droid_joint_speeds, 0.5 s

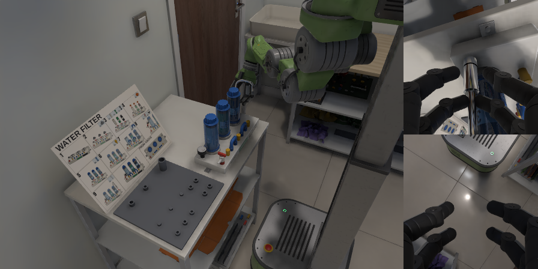R joints 63 -41 80 41 139 116 44, 188 -426 -4, -15 21 -96, 83 56 0, 38, tips 18 -27 147, 18 27 146, -18 27 147, -18 -27 147. L joints -52 27 45 10 21 -124 76, 443 -116 98, 11 46 -88, -95 31 5, 26, tips 18 21 147, 18 -21 146, -18 -8 142, -18 12 143. Torso joints 800. Base. Camera -25 936 912, 41 -63 -66, -86 -50 -5

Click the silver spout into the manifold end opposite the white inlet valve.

[0.00, -0.02, 0.02, 0.01, -0.01, 0.01, -0.01, 0.70, 0.000, 0.000, 0.000, 0.000, 0.000, 0.000, 0.000, 0.000, 0.000, 0.000, 0.000, 0.000, 0.00, -0.04, 0.06, 0.04, 0.04, -0.07, 0.03, 0.79, 0.000, 0.000, 0.000, 0.000, 0.000, 0.000, 0.000, -0.018, 0.010, 0.000, 0.015, 0.008, -0.005, 0.000, 0.000, 0.000]
